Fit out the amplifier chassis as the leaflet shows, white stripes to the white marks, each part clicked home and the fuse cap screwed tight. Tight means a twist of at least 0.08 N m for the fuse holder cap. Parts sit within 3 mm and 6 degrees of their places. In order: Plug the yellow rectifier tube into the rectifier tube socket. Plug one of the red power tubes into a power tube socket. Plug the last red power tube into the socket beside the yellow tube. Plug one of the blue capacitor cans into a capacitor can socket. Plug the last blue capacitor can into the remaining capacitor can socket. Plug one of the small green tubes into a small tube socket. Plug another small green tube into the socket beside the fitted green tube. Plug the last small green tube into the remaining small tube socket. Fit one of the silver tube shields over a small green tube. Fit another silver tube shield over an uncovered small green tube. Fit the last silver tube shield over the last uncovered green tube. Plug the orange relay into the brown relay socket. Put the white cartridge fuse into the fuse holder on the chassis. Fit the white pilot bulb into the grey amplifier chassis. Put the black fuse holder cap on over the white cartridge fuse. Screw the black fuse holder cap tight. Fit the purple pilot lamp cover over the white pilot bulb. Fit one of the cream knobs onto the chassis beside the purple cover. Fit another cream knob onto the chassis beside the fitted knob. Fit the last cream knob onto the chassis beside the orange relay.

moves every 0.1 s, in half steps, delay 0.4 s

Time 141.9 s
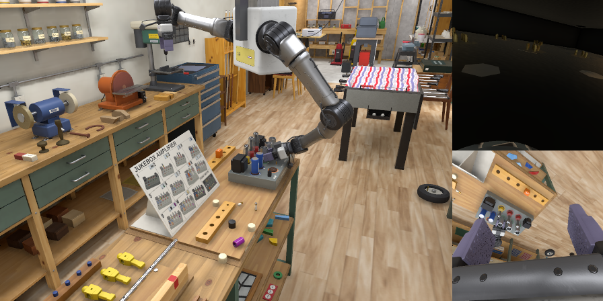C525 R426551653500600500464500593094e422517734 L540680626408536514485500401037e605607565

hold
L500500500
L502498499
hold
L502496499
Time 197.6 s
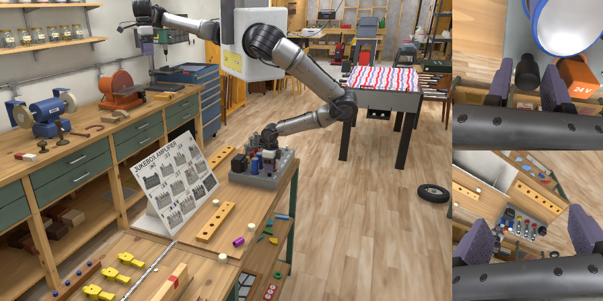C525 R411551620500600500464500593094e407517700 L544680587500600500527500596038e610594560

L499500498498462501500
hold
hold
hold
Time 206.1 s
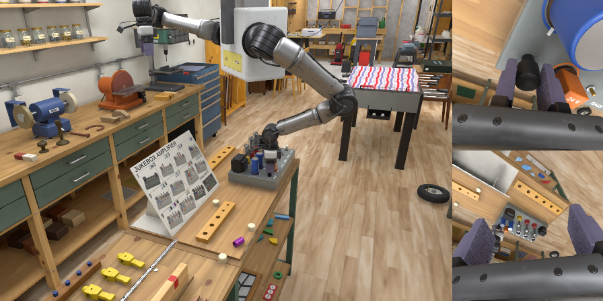C525 R411551620500600500464500593094e407517700 L544681587500600500517500598028e610592565

L501500502500612500500
L501500502500612500500
L501500502500612500500
L501500502499612498500
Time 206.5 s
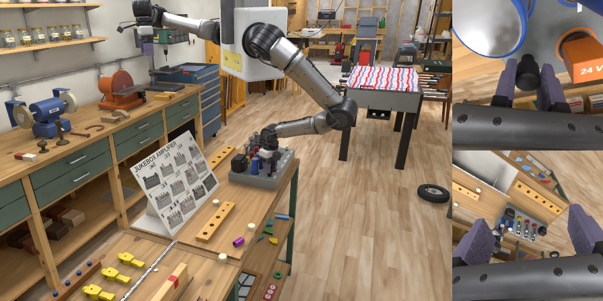C525 R411551619500600500464500593094e407517700 L544681587500600500588500547028e601601539

L503500501499614498500
L503500501500612500500
L503500501499612498500
L503500501499612498500
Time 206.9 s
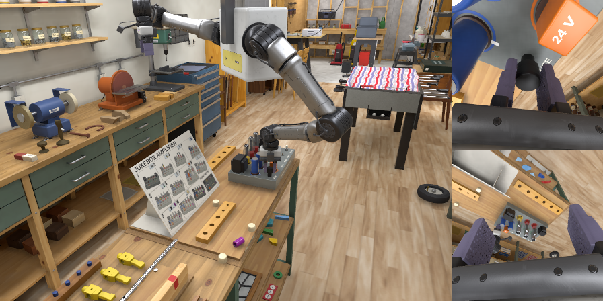C525 R411551619500600500464500593094e407517700 L544681587500600500598500478028e592604528

L503500501499612498500
L503500501499612498500
L503500501499612498500
L503500501499614498500
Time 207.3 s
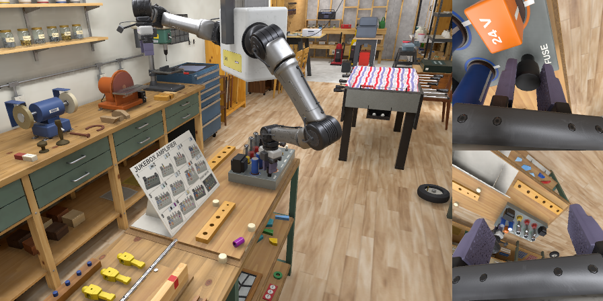C525 R411551620500600500464500593094e407517700 L544681587500600500551500414028e580608519

L504498500499612498500
L504498500499608498500
L504498498499592498500e451508489
L504498498500570500500
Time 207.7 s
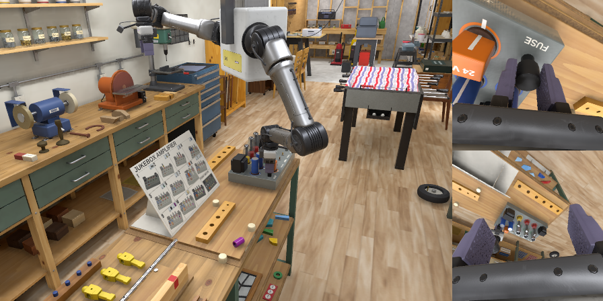C525 R411551620500600500464500593094e407517700 L544681587500600500474500404028e567611512

L504498498500540500500
hold
hold
hold
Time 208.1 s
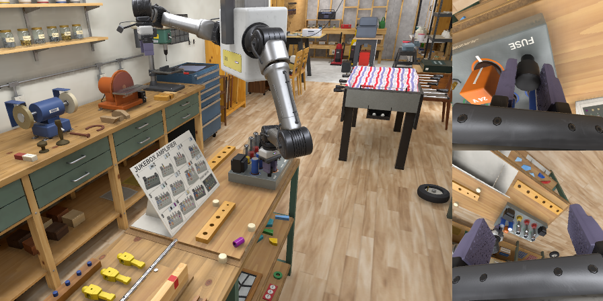C525 R411551620500600500464500593094e407517700 L544681587500600500417500444028e554614509

L502498499500498500510
L502498499500498500509
hold
hold
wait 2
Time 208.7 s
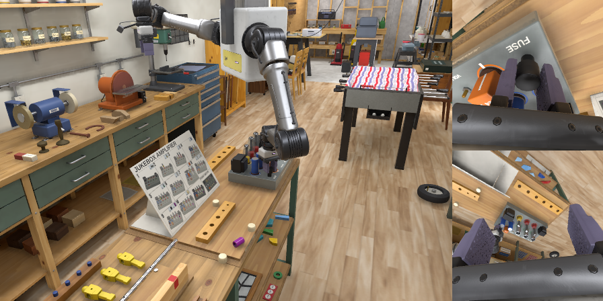C525 R411551620500600500464500593094e407517700 L544681587500600500411500455028e551614508

L498500501500486500500
L500500500500462500500
L500500500500434500500
L500500500500408500500
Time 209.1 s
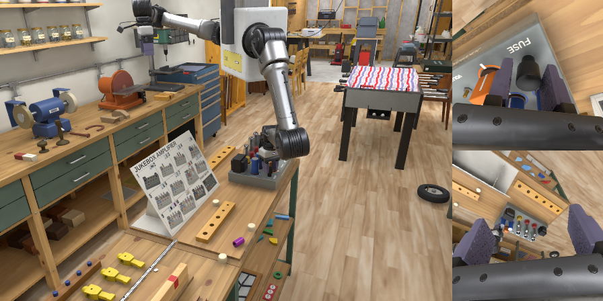C525 R411551620500600500464500593094e407517700 L544681587500600500411500454037e552614508

L500500500500394500500
L500500500500388500500
L500500500498386501500
L500500500498388501500
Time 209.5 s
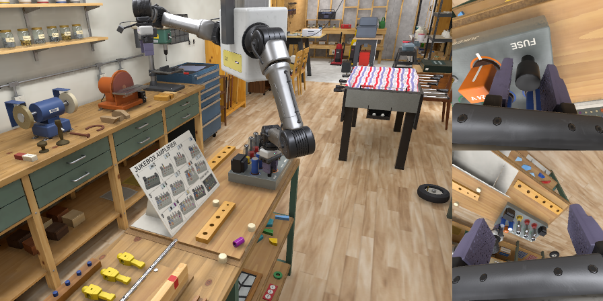C525 R411551620500600500464500593094e407517700 L544681587500600500431500428037e556613509

L501500502500388500500
L500500500501388502500
L500500500499388503500
L500500500498388501500e564482546
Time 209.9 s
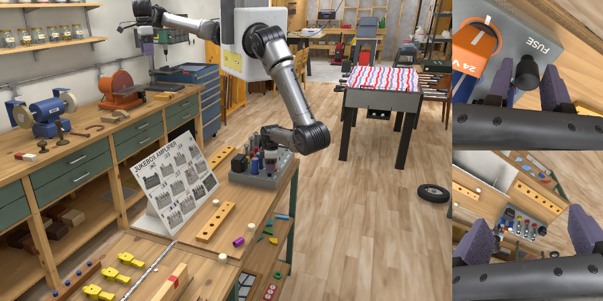C525 R411551620500600500464500593094e407517700 L544681587500600500504500400037e569611513

L500500500500388500500
L500500500500386500500
L500500500498386501500
L501500502498388501500
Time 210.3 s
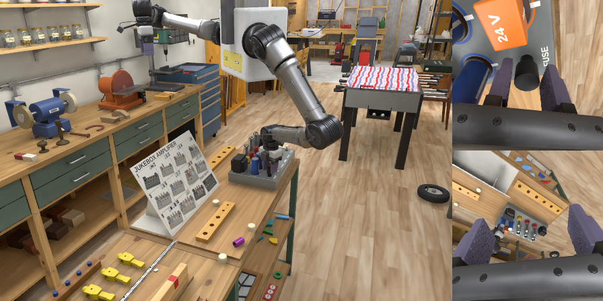C525 R411551620500600500464500593094e407517700 L544681587500600500575500433037e581608519

L501500502500388500500
L500498500500388500500
L498498501498388501500
L500500500498388501500
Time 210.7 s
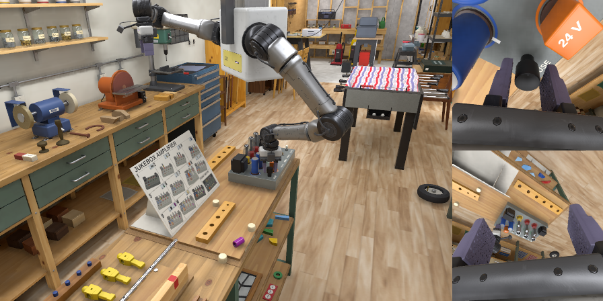C525 R411551620500600500464500593094e407517700 L544681587500600500600500509037e594604530

L501500502499388503500
L500500500499388503500
L500500500500388500500
L500500500500388500500
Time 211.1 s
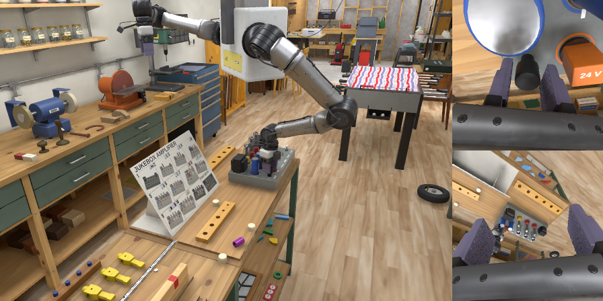C525 R411551620500600500464500593094e407517700 L544681587501600500563500578037e604599545

L500500500500398500500
L501500502498418501500
L500500500498446501485
L500498500500476500500
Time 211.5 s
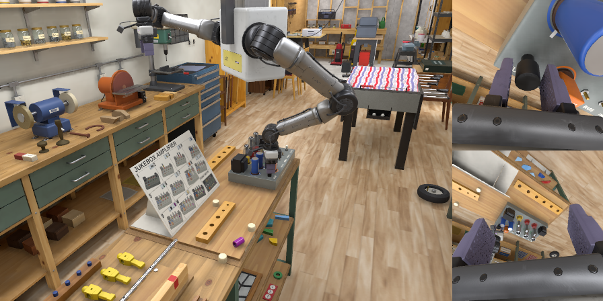C525 R411551620500600500464500593094e407517700 L544681587500600500477500597037e611590573

L499498498500494500500
hold
hold
hold
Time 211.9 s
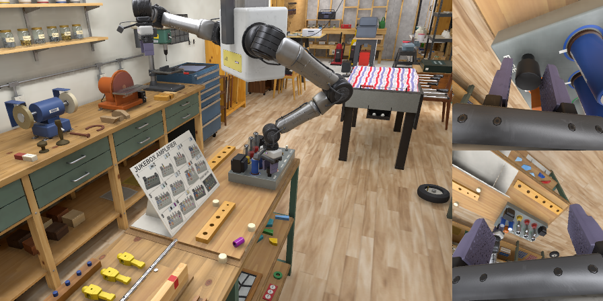C525 R411551620500600500464500593094e407517700 L544681587500600500439500579037e610586586

L500500500500514500492
L500500500500538500500
L500500500500566500500
L500500500500592500500
L500500500500608500500
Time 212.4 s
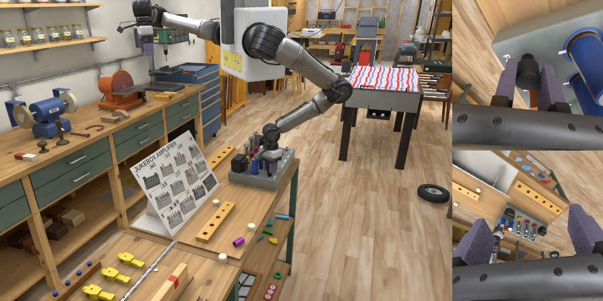C525 R411551620500600500464500593094e407517700 L544681587500600500439500579028e610586587

L500500500500612500500
L500500500500612500500
L500500500500612500500
L500500500500612500500
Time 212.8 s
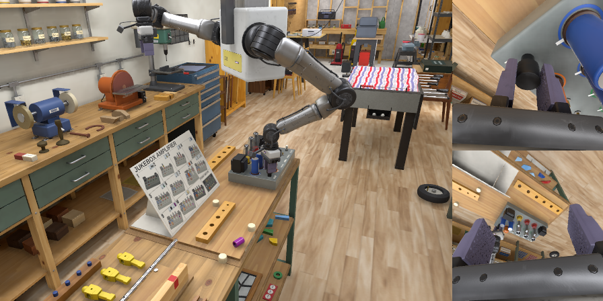C525 R411551620500600500464500593094e407517700 L544681587500600500477500597028e611590573

L501500502500612500500
L501500502500612500500
L501500502500612500500
L501500502500612500500
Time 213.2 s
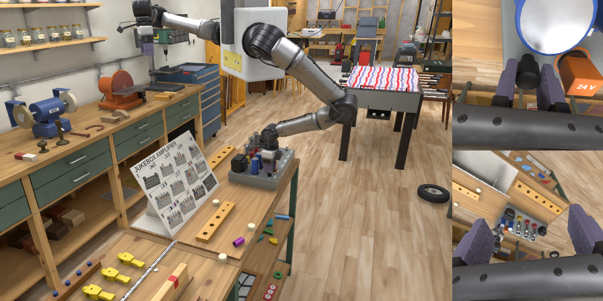C525 R411551619500600500464500593094e407517700 L544681587500600500555500584028e606597550

L501500502500612500500
L502500504500612500500
L503500503500612500500
L503500503500614500500
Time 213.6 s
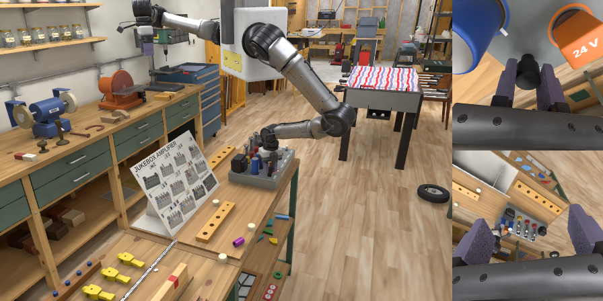C525 R411551619500600500464500593094e407517700 L544681587500600500598500518028e596603533

L503500503499612498500
L503500503499612498500
L503500501500612500500
L504500500500614500500
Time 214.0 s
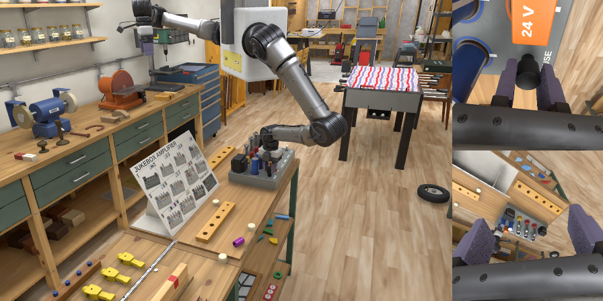C525 R411551619500600500464500593094e407517700 L543681587500600500575500434028e581608519

L504498500499612498500
L504498500499612498500
L504498500499612498500
L504498498499602498500
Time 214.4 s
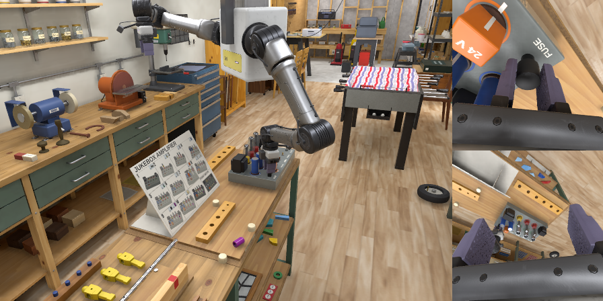C525 R411551620500600500464500593094e407517700 L543681587500600500514500401028e571611514

L504498498500584500500e455506492
L501498502500558500500
L499500503500528500500
L500500504
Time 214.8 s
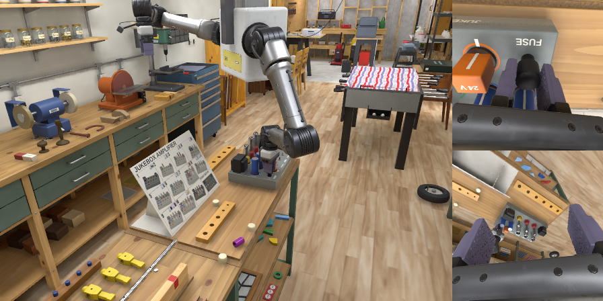C525 R411551620500600500464500593094e407517700 L544681587500600500439500421028e558613510

hold
hold
L500500504500500500510
hold
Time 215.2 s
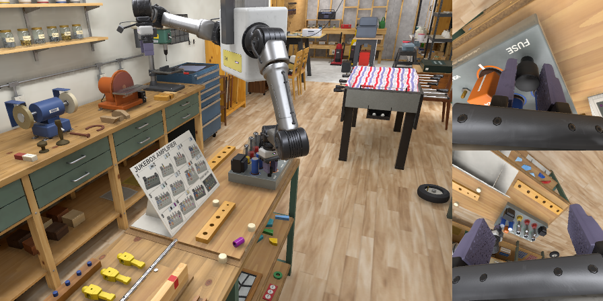C525 R411551619500600500464500593094e407517700 L544681587500600499411500454028e551614508

hold
hold
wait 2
L499500498500488500500
L500500500501466502500
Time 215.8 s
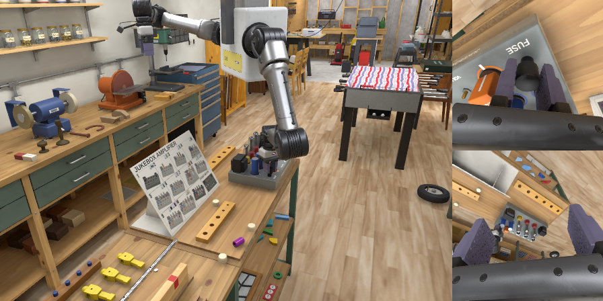C525 R411551619500600500464500593094e407517700 L544681587500600499411500454033e551614509

L500500500501440502500
L500500500500416500500
L500500500500402500500
L500498500500398500500
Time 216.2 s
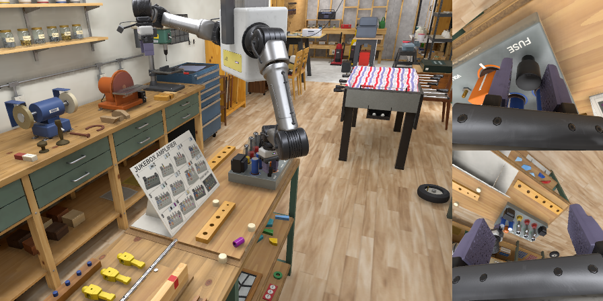C525 R411551620500600500464500593094e407517700 L544681587500600499414500449038e553614509

L500498500500398500500
L500500500499398503500
L500500500499398503500
L500500500500398500500
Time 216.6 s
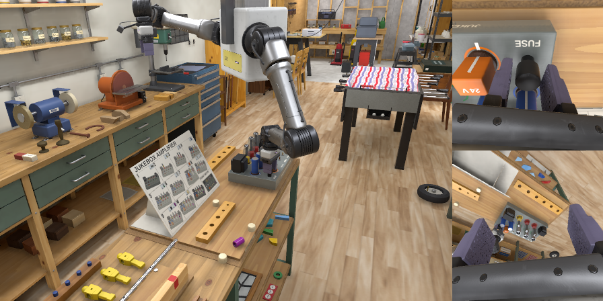C525 R411551620500600500464500593094e407517700 L544681587500600500450500413038e561613511

L500500500500398500500
L500500500500398500500e560484536
L501500502500396500500
L500500500498396501500
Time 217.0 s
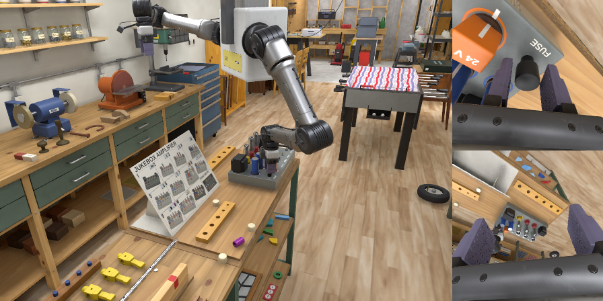C525 R411551620500600500464500593094e407517700 L544681587500600500521500402038e573610515

L500500500498408501500
L500500500499426503500
L500500500499452503484
L500500500500478500500
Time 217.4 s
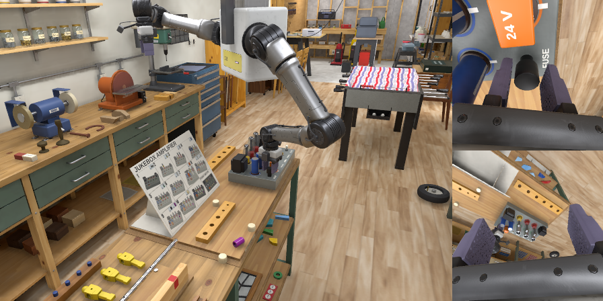C525 R411551620500600500464500593094e407517700 L544681587501600500582499442038e585607522

L500500500500494500500
hold
hold
hold
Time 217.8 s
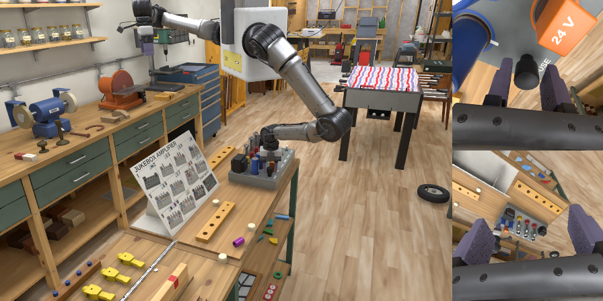C525 R411551620500600500464500593094e407517700 L544681587500600500600500493038e593604529

L503500501500512500500
L503500501499534498492
L503500501499562498500
L502500499500586500500
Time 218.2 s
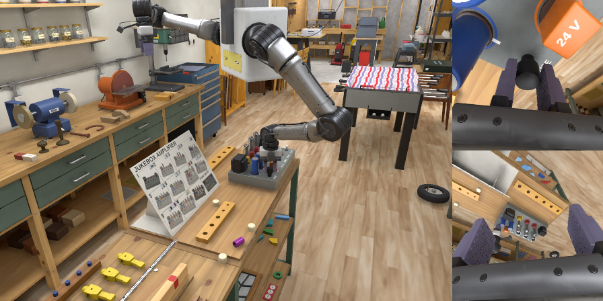C525 R411551620500600500464500593094e407517700 L544681587500600500600500495028e593604529

L502500499502602499500
L502500499502606499500
L502500499499606498500
L502500499499606498500
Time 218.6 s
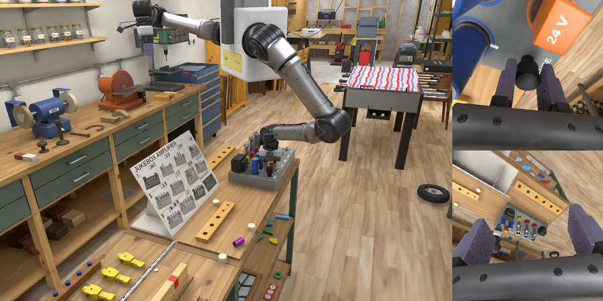C525 R411551620500600500464500593094e407517700 L544681587500600499597500475029e590606527

L500500500500604500500
L499500498502604499500
L500500500499606498500
L498500501500606500500
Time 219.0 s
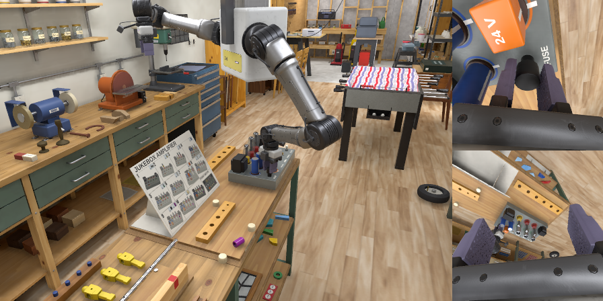C525 R411551620500600500464500593094e407517700 L544681587500600500556500417029e579609518

L498500501500606500500
L498500501500606500500
L499500503499594498500
L501500502499578498500
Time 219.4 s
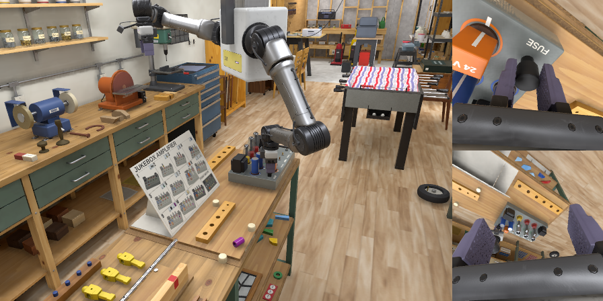C525 R411551620500600500464500593094e407517700 L544681587500600500486500401028e567611512

L501500502500554500500e472504497
hold
hold
hold
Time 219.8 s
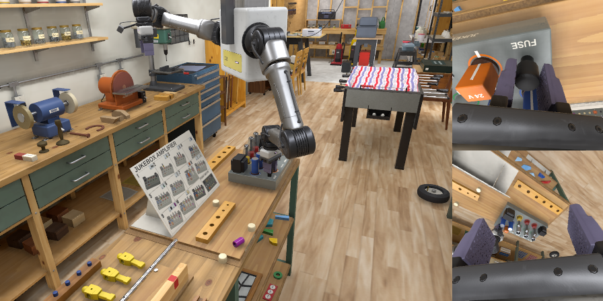C525 R411551619500600500464500593094e407517700 L544681587500600499420500440029e552614509

L501500502499502498514
hold
hold
hold
hold
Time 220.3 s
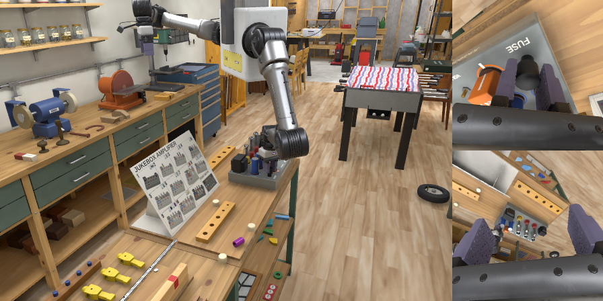C525 R411551620500600500464500593094e407517700 L544681587500600500411499454028e551614508

hold
hold
hold
L500492500
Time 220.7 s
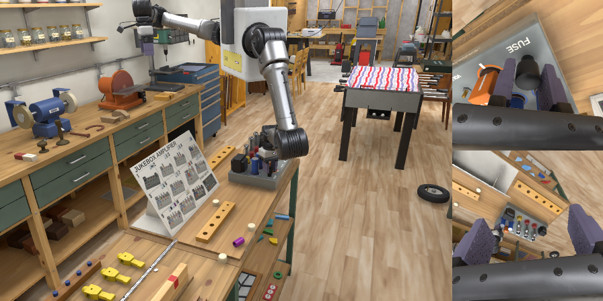C525 R411551620500600500464500593094e407517700 L544681587500600499411500454036e551614509

L500476500
L499466492500486500497
L494462481500462500500
L489468466500440500500
L484480455500428500500
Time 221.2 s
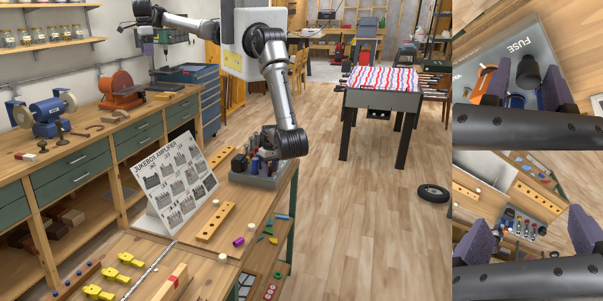C525 R411551620500600500464500593094e407517700 L544680587500600499411500454042e551614509

L482492445497422499500
L480496441497420499500
L480500441500418500500
L481502443500418500500
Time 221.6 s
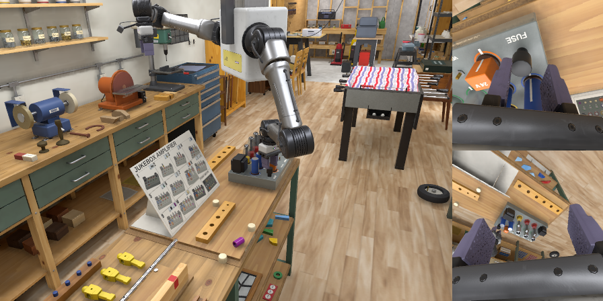C525 R411551620500600500464500593094e407517700 L543673584501600500424500435039e555610505

L480504441499418498500
L479504444499420498500
L478506442500420500500
L481506443500420500500
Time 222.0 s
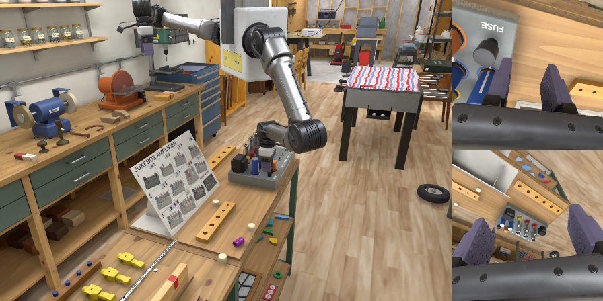C525 R411551620500600500464500593094e407517700 L539672572502600500472500404039e562602498

L481506443499418498500
L481506443499418498500
L479508444500420500500
L479508444500420500500
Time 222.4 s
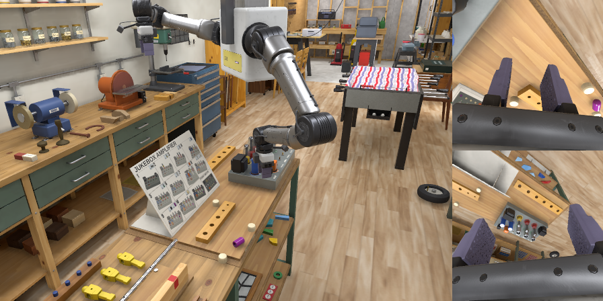C525 R411551620500600500464500593094e407517700 L534673559503600501536500407039e568593491

L481508443500420500500
L479508444502420499500
L480508441503418501500
L478508442501418502500
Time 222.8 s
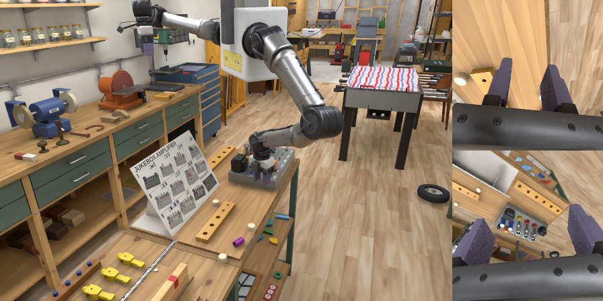C525 R411551620500600500464500593094e407517700 L530674547502600503582500442039e570587488

L481508443500420500500
L479510444500420500500e513490501
L479510444501420502500
L479508444501420502500
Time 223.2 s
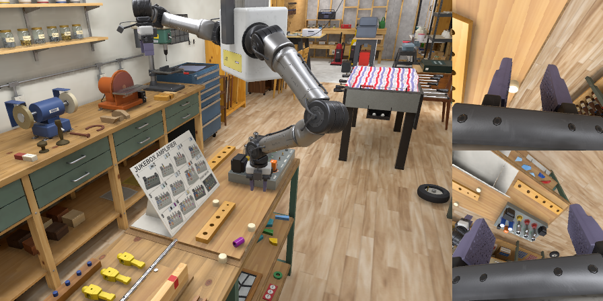C525 R411551620500600500464500593094e407517700 L525676535500600505600500497039e572581485

L478508442501418502500
L478510442501418502500
L481512443500420500500
L479512444500420500500
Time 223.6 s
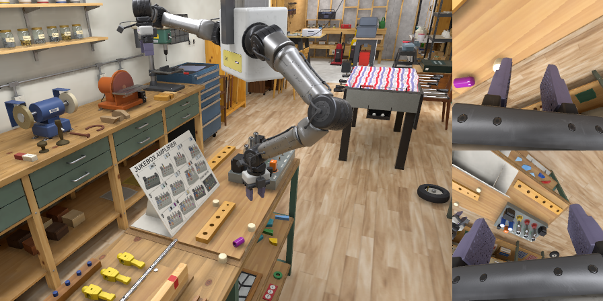C525 R411551620500600500464500593094e407517700 L522678525498600505589500546039e574580485

L479512444501420502500
L481514443499420503500
L481516443499420503500
L482518445499420503500
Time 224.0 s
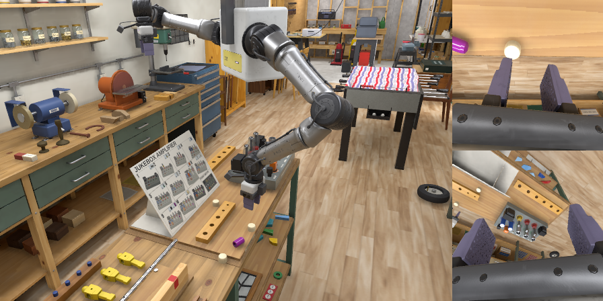C525 R411551620500600500464500593094e407517700 L517680513495600503549500587039e576579486

L482522446498420501500
L483526448498420501500
L485528461498432501500
L491526475498450501500
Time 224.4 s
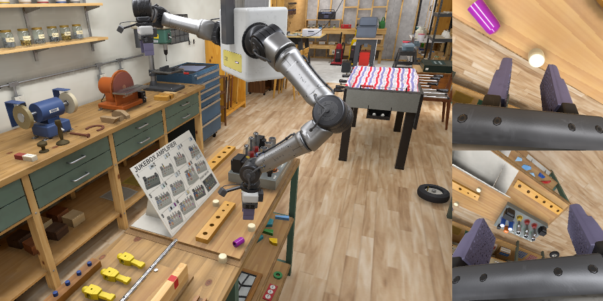C525 R411551620500600500464500593094e407517700 L513682501493600499493500600039e578583489

L497518488500470500500
L498508496
hold
hold
